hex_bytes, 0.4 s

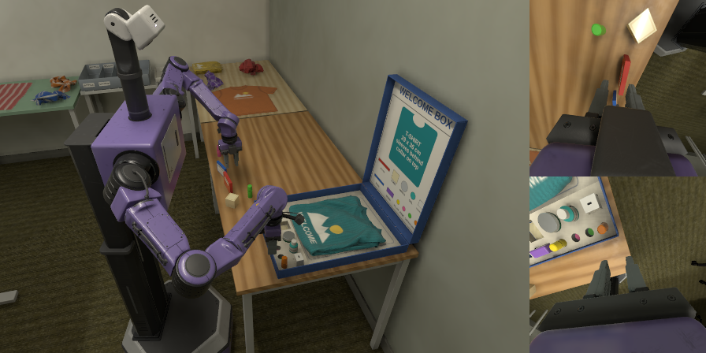R 19 889 808, 0 100 0, 10 0 -100, 30. L -154 904 1320, 0 100 0, -93 0 -36, 33. Base. Camera 1056, 0 59 80, 100 0 0

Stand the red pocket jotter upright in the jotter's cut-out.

767B547567F58128F8AEE76A8BF9D27FE8037C4A4C800800800
